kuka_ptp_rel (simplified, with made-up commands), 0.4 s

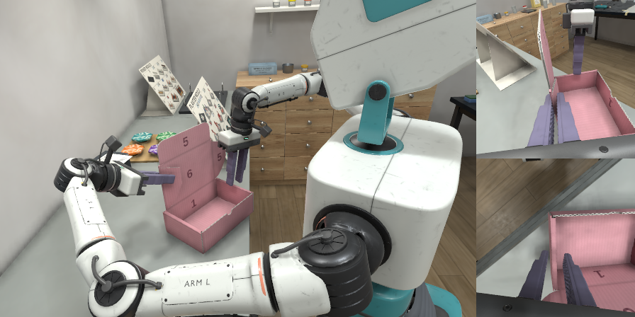R joints 107 37 -98 104 -80 80 -99, 470 -116 97, 12 12 -99, 25 96 15, 26. L joints 74 33 -56 64 -56 82 -68, 563 66 173, -9 -88 -47, -99 11 -1, 6. Torso joints 299. Base. Camera -24 554 625, 51 -72 -48, -83 -56 -4

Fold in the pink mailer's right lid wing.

R: PTP_REL {A1 -1.52, A2 7.48, A3 3.36, A4 -2.64, A5 7.82, A6 -0.80, A7 2.61}
R: GRIP(38.6)
L: PTP_REL {A1 -0.01, A2 0.03, A3 0.00, A4 0.08, A5 0.00, A6 -0.03, A7 0.03}
L: GRIP(0.0)
